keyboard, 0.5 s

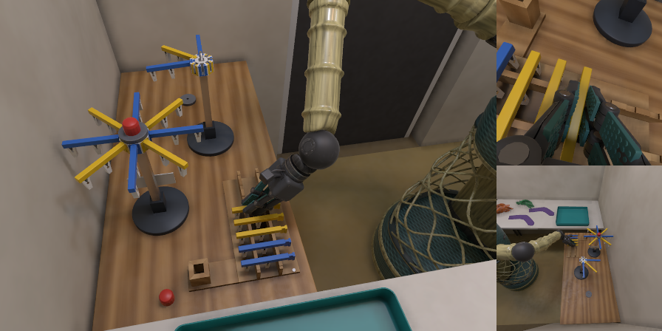R 15 719 477, -60 79 -11, -18 0 98, 12. Base. Camera 1497, 0 76 65, 100 0 0

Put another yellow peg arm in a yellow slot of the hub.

> r19 x12
